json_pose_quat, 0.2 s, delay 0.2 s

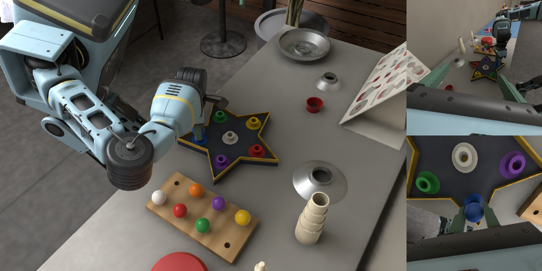R 393 -144 63, 0 0 -100, 22 -97 0, 38. L 541 197 329, 8 -93 -35, -95 4 -32, 110. Base. Camera 603 -795 838, -19 62 -76, 98 20 -8
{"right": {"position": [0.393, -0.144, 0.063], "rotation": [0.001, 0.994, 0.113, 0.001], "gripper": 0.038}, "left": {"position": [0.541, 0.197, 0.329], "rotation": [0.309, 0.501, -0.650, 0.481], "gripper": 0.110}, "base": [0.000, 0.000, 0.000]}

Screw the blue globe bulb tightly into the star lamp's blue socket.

{"right": {"rotation": [0.002, 0.948, -0.319, 0.000], "gripper": 0.033}}
